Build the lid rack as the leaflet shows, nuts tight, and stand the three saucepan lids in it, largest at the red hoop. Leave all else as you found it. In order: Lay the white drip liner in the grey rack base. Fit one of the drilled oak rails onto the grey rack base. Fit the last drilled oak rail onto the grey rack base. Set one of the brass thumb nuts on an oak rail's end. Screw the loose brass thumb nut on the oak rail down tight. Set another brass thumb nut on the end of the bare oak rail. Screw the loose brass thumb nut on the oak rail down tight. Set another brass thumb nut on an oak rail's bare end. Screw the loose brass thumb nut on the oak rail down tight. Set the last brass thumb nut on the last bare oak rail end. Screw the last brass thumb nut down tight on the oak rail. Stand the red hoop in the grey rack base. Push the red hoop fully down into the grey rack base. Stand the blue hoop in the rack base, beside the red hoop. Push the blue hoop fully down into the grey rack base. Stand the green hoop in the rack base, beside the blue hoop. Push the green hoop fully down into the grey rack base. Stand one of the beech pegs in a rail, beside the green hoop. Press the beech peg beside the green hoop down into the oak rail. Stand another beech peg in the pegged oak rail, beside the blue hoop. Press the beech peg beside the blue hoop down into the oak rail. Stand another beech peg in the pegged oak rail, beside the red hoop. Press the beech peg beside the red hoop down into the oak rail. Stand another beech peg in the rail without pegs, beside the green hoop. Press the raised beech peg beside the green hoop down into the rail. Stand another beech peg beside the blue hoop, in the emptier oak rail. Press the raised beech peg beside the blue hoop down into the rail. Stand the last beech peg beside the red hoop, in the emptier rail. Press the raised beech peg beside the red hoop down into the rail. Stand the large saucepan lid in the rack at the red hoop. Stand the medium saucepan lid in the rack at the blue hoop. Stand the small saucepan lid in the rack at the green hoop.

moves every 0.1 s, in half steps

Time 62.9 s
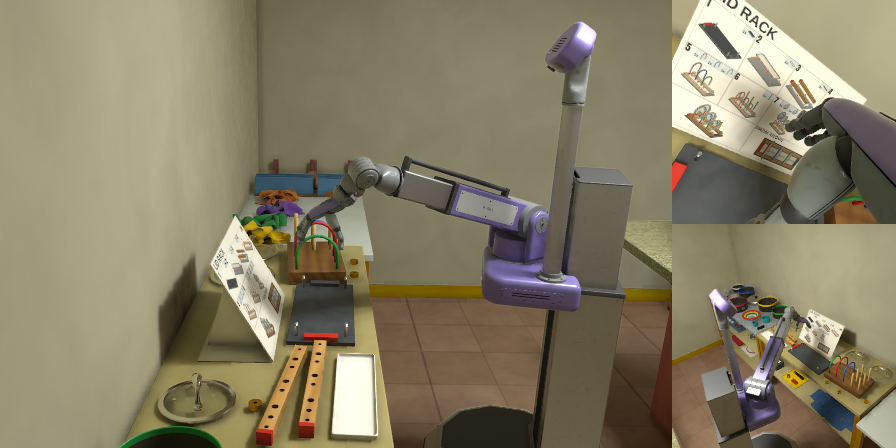C517 R491643659500600500402500522093t515490622i521603619m504605623r487605619l472601598e539601670

R502498502
R502494502
R502482502e500484498
R500466502e500468498
R500452502e500454498
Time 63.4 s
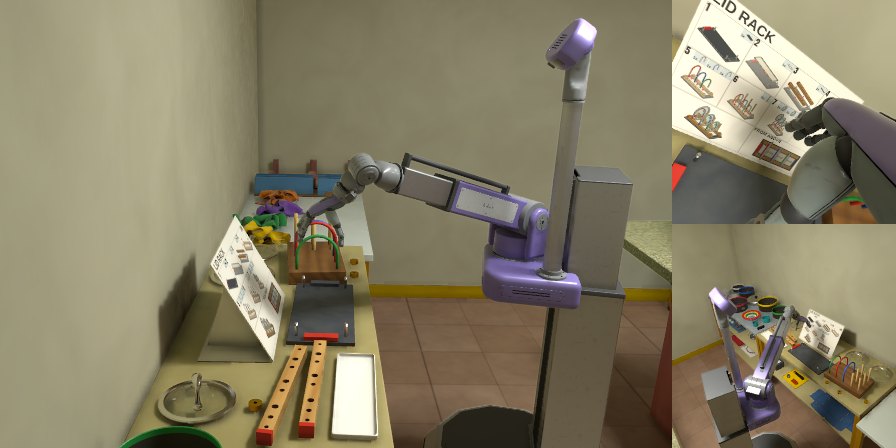C517 R491640659500600500402500522093t515490622i521603619m504605623r487605619l472601598e539598670

R502444502e500448498
R502440502e500444498
R502446502e500448498
R500450502e498452498
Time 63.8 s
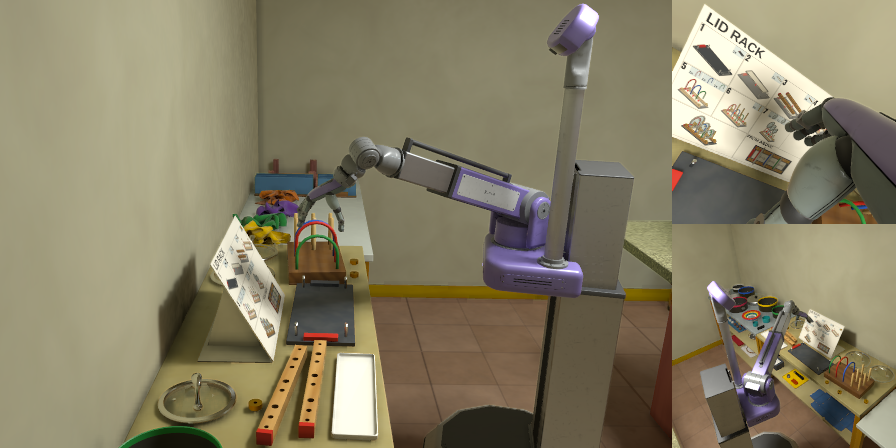C517 R491629659500600500402500522093t515490622i521603619m504605623r487605619l472601598e539587670

R500452502e500452498
R502450502e500452498
R502450502e500452500
R502452502e500454498
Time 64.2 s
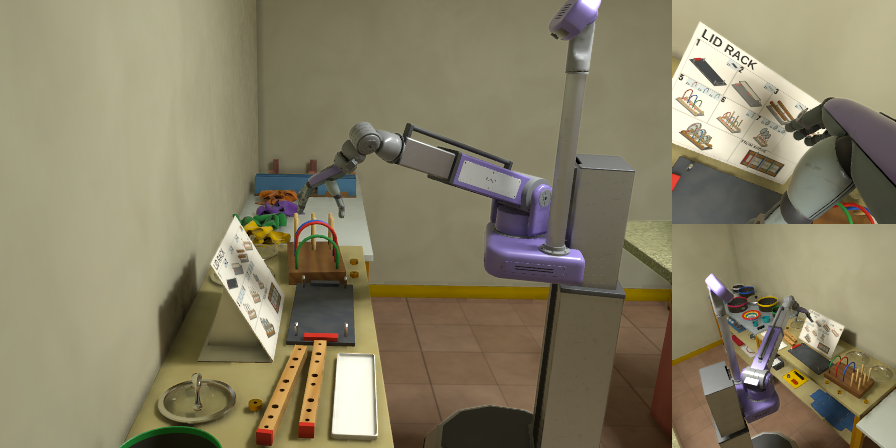C517 R491620659500600500402500522093t515490622i521603619m504605623r487605619l472601598e539577669

R502462502e500464498
R503476504e502476500
hold
hold
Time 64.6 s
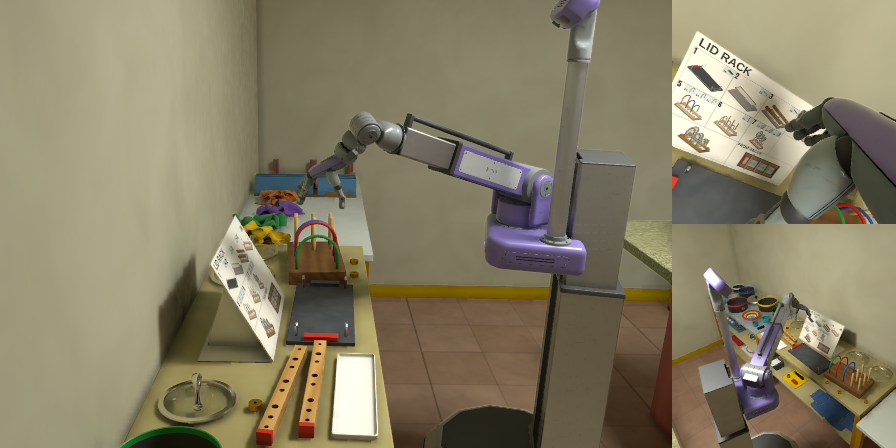C517 R491615659500600500402500522093t515490622i521603619m504605623r487605619l472601598e539572670

hold
hold
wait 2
E509500
E526499
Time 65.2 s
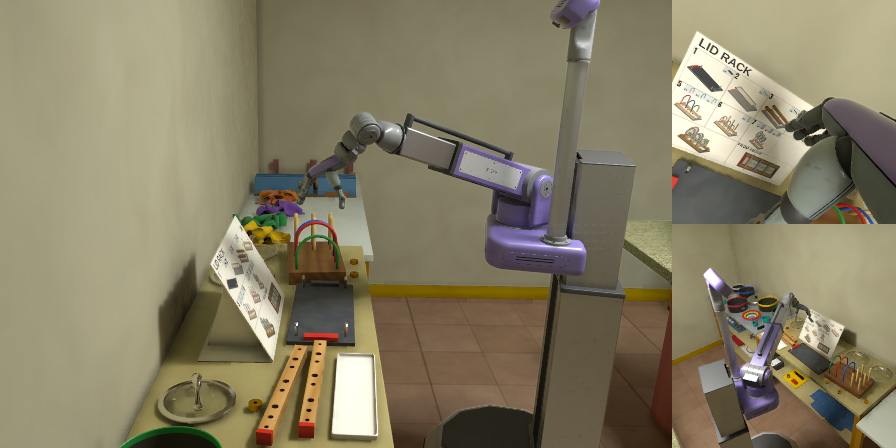C517 R491615659500600500402500522093t515490622i521603619m504605623r487605619l472601598e539572670

E549499
E575498
E600497
E624496
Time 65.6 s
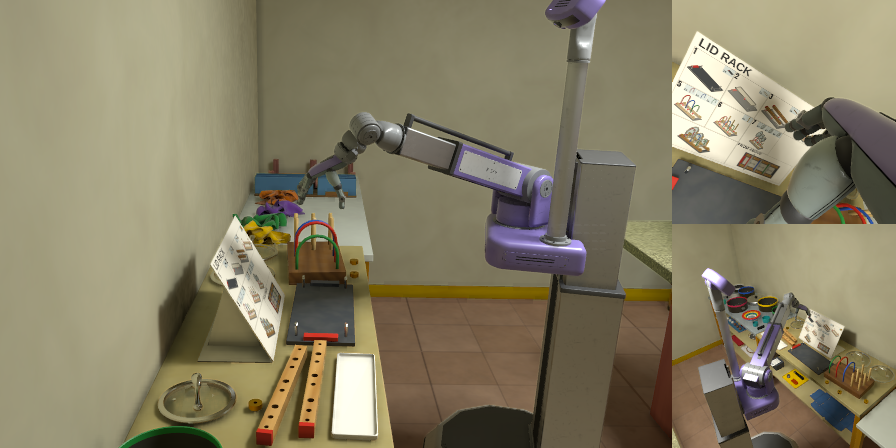C517 R491615659500600500402500522093t515490622i521603619m504605623r487605619l472601598e539572670

E644496
E661496
E674495
E682495
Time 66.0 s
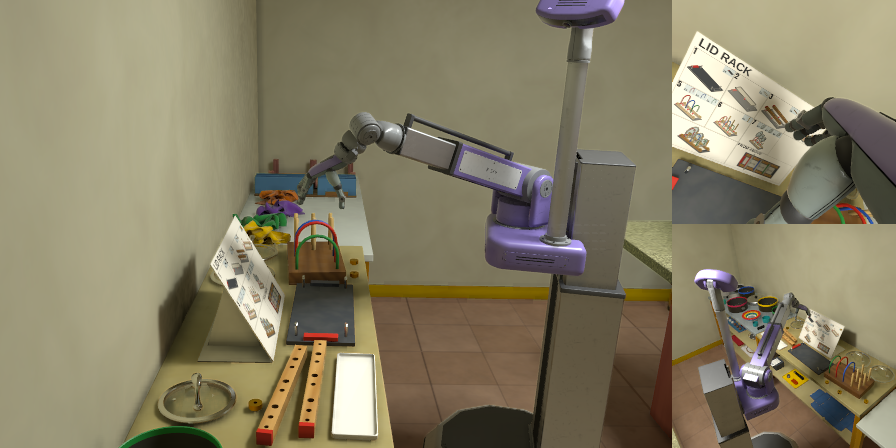C517 R491615659500600500402500522093t515490622i521603619m504605623r487605619l472601598e539572670

E686495
R501498502 E687495
E682495
E673495
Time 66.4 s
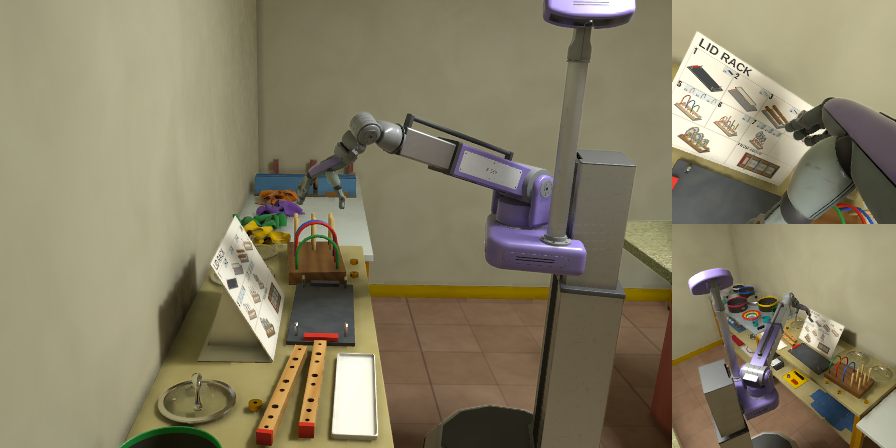C517 R491615659500600500402500522093t515490622i521603619m504605623r487605619l472601598e539572670

E659495
E642496
E620496
E597497
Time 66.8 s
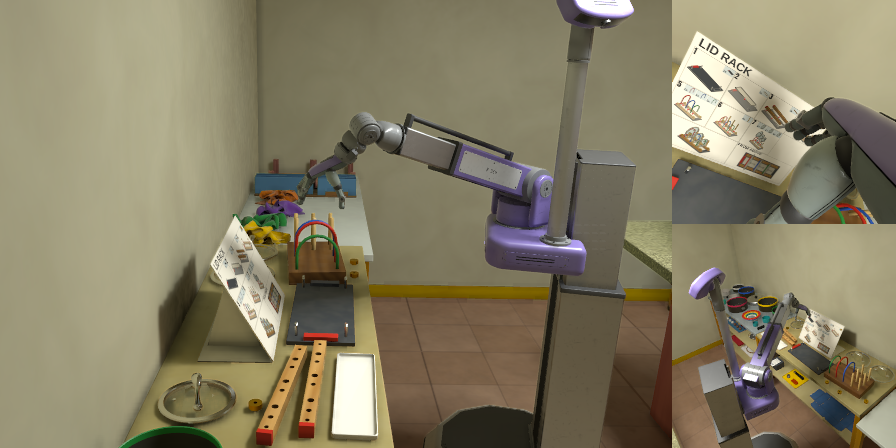C517 R491615659500600500402500522093t515490622i521603619m504605623r487605619l472601598e539572670

E571498
E544499
hold
hold
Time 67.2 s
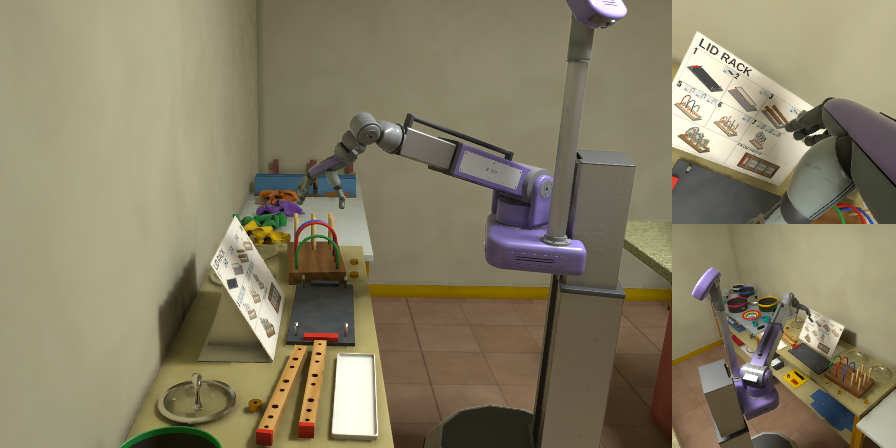C517 R491615659500600500402500522093t515490622i521603619m504605623r487605619l472601598e539572670

hold
hold
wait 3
E493500
E477499
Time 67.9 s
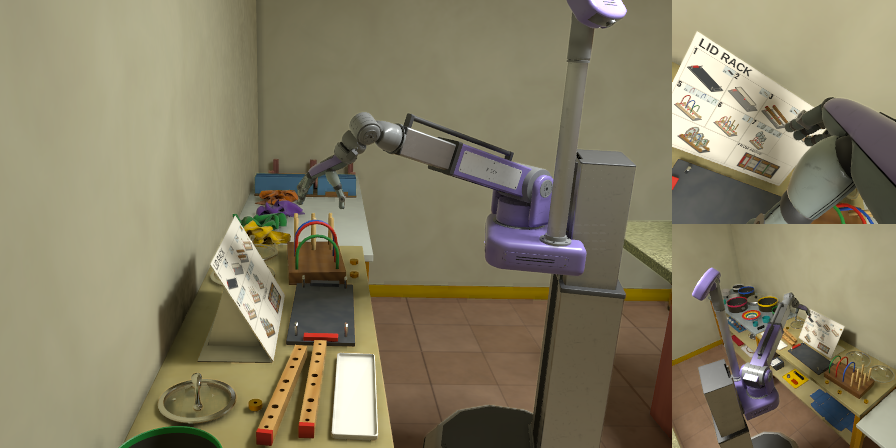C517 R491615659500600500402500522093t515490622i521603619m504605623r487605619l472601598e539572670

E455498
E430498
E405497
E382496
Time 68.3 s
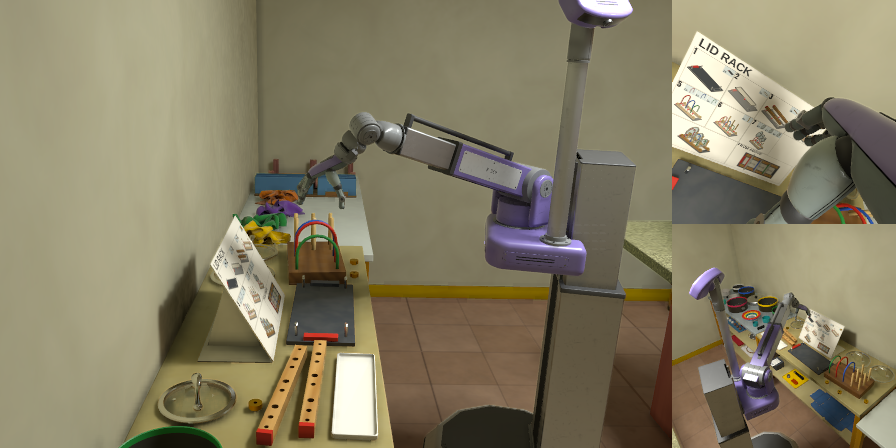C517 R491615659500600500402500522093t515490622i521603619m504605623r487605619l472601598e539572670

E361495
E344495
E329495
E319494
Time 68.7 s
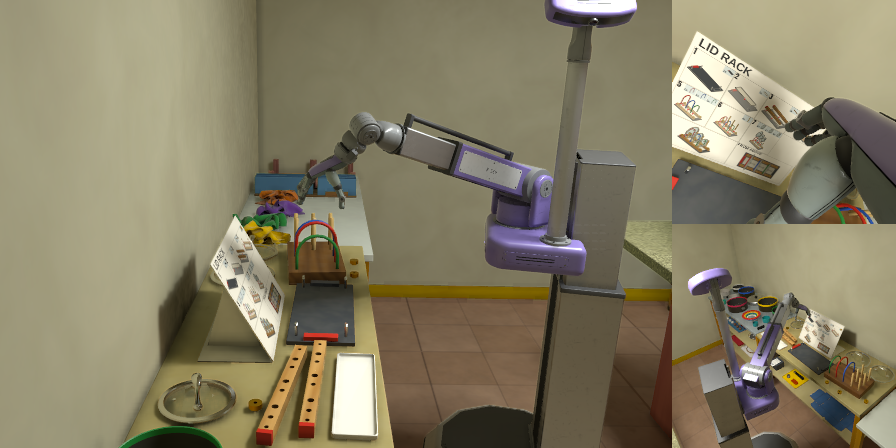C517 R491615659500600500402500522093t515490622i521603619m504605623r487605619l472601598e539572670

E312494
E310494
E313494
E320494
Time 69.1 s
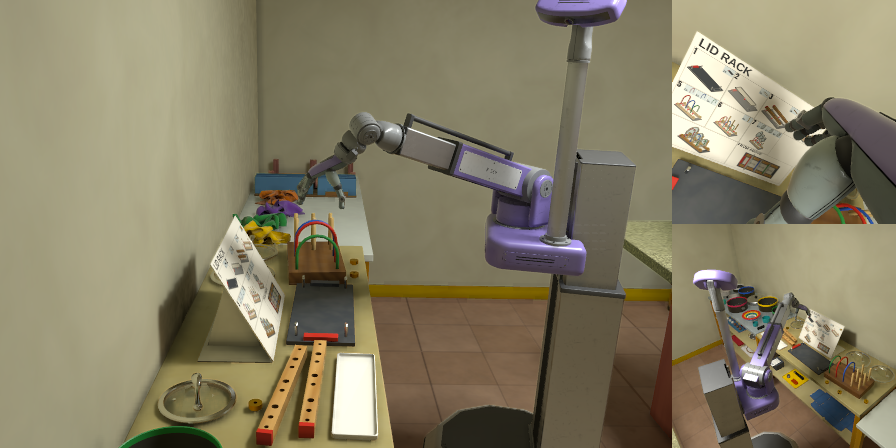C517 R491615659500600500402500522093t515490622i521603619m504605623r487605619l472601598e539572670

E330495
E344495
E361496
E382496
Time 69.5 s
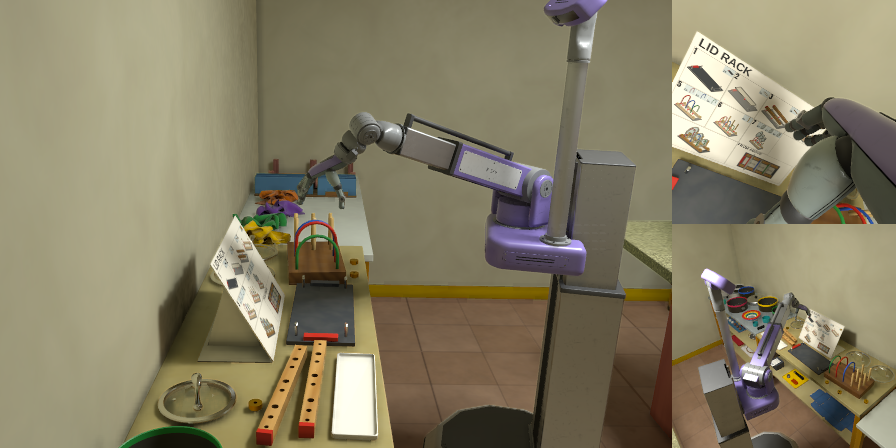C517 R491615659500600500402500522093t515490622i521603619m504605623r487605619l472601598e539572670

E405497
E431498
E457499
hold
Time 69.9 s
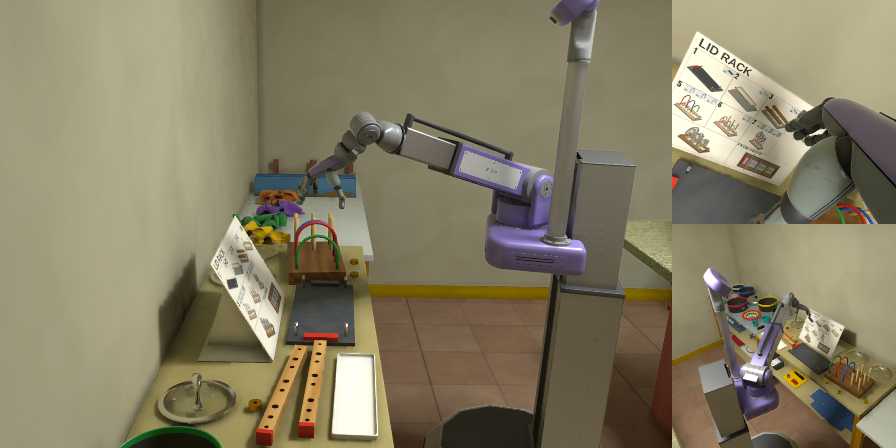C517 R491615659500600500402500522093t515490622i521603619m504605623r487605619l472601598e539572670

hold
hold
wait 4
Rt500497500i500504499m500501500
Rt500489497i500513494m500508496r500504498l500501499
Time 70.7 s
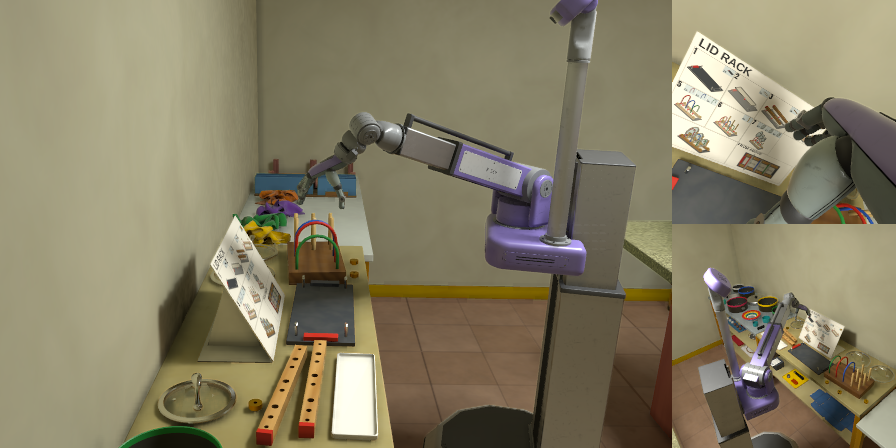C517 R491615659500600500402500522093t515490622i521604619m504605623r487605619l472601598e539572670

Rt499481492i500520488m500515491r500510495l499507495
Rt500478486i500521484m500521485r500524484l498513490
Rt499484487i500515487m500519484r500520485l497518483
Ri500509490l497516483
